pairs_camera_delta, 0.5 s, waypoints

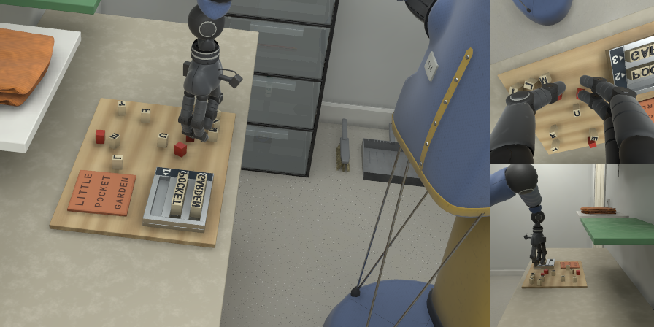R -96 -82 1842, -6 80 60, -43 52 -74, 23, tips 0 -23 176, 15 22 178, -15 22 178. Base. Camera 1148, 9 -79 -61

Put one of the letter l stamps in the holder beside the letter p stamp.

position x=+21 y=-51 z=+93 rotation rx=-2.2 ry=+29.4 rz=+24.3 grip=-1 thumb thumb_x=+0 thumb_y=+1 thumb_z=+0 index index_x=+0 index_y=+0 index_z=+0 middle middle_x=+0 middle_y=+0 middle_z=-1 | base forward=+0 left=+0 turn_left=+0.0
